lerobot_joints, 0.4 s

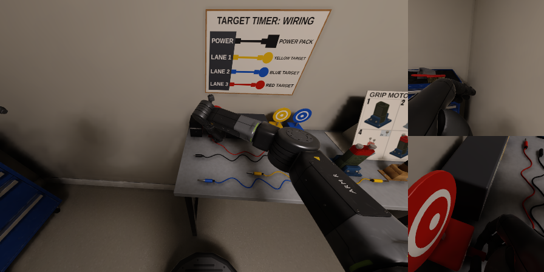R joints 85 5 -85 58 -126 95 -22, 639 -47 30, 42 27 -86, -7 -94 -33, 0, tips 17 36 105, 19 58 108, 6 45 63, -10 42 56, -22 41 51. L joints 66 103 -23 138 49 -96 118, 359 482 377, 78 16 -60, -9 -93 -36, 96, tips 15 12 123, 21 -106 124, 4 -106 125, -13 -107 122, -28 -104 102. Torso joints 257. Base. Head 0 38. Camera 110 2 503, 74 0 -67, 0 -100 0
{"right_j1.pos": 85.2, "right_j2.pos": 4.7, "right_j3.pos": -85.2, "right_j4.pos": 58.2, "right_j5.pos": -126.3, "right_j6.pos": 94.8, "right_j7.pos": -22.1, "right_grip.pos": 1, "right_thumb_x.pos": 16.7, "right_thumb_y.pos": 36.0, "right_thumb_z.pos": 105.0, "right_index_x.pos": 18.5, "right_index_y.pos": 57.6, "right_index_z.pos": 107.9, "right_middle_x.pos": 6.4, "right_middle_y.pos": 45.5, "right_middle_z.pos": 62.5, "right_ring_x.pos": -9.8, "right_ring_y.pos": 42.3, "right_ring_z.pos": 56.2, "right_little_x.pos": -21.7, "right_little_y.pos": 41.3, "right_little_z.pos": 51.1, "left_j1.pos": 66.4, "left_j2.pos": 102.5, "left_j3.pos": -23.5, "left_j4.pos": 138.2, "left_j5.pos": 48.8, "left_j6.pos": -96.0, "left_j7.pos": 118.0, "left_grip.pos": 100, "left_thumb_x.pos": 15.0, "left_thumb_y.pos": 12.0, "left_thumb_z.pos": 123.1, "left_index_x.pos": 21.1, "left_index_y.pos": -105.6, "left_index_z.pos": 124.2, "left_middle_x.pos": 4.0, "left_middle_y.pos": -106.2, "left_middle_z.pos": 125.3, "left_ring_x.pos": -12.6, "left_ring_y.pos": -106.9, "left_ring_z.pos": 121.5, "left_little_x.pos": -28.2, "left_little_y.pos": -104.4, "left_little_z.pos": 102.2, "t1.pos": 257.2, "forward.pos": 0.0, "left.pos": 0.0, "turn_left.pos": 0.0, "pan.pos": 0.0, "tilt.pos": 38.0}

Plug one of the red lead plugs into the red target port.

{"right_j1.pos": 85.3, "right_j2.pos": 5.2, "right_j3.pos": -85.2, "right_j4.pos": 59.3, "right_j5.pos": -126.4, "right_j6.pos": 95.1, "right_j7.pos": -21.6, "right_grip.pos": 0, "right_thumb_x.pos": 16.7, "right_thumb_y.pos": 35.1, "right_thumb_z.pos": 105.0, "right_index_x.pos": 18.4, "right_index_y.pos": 57.6, "right_index_z.pos": 107.9, "right_middle_x.pos": 6.4, "right_middle_y.pos": 45.5, "right_middle_z.pos": 62.6, "right_ring_x.pos": -10.0, "right_ring_y.pos": 42.6, "right_ring_z.pos": 56.1, "right_little_x.pos": -21.3, "right_little_y.pos": 41.3, "right_little_z.pos": 51.0, "left_j1.pos": 66.4, "left_j2.pos": 102.6, "left_j3.pos": -23.5, "left_j4.pos": 138.1, "left_j5.pos": 48.8, "left_j6.pos": -95.9, "left_j7.pos": 118.0, "left_grip.pos": 100, "left_thumb_x.pos": 15.0, "left_thumb_y.pos": 11.9, "left_thumb_z.pos": 123.1, "left_index_x.pos": 21.1, "left_index_y.pos": -105.6, "left_index_z.pos": 124.2, "left_middle_x.pos": 4.0, "left_middle_y.pos": -106.2, "left_middle_z.pos": 125.3, "left_ring_x.pos": -12.6, "left_ring_y.pos": -106.9, "left_ring_z.pos": 121.5, "left_little_x.pos": -28.2, "left_little_y.pos": -104.3, "left_little_z.pos": 102.2, "t1.pos": 257.2, "forward.pos": 0.2, "left.pos": 0.0, "turn_left.pos": 0.0, "pan.pos": 0.0, "tilt.pos": 38.0}
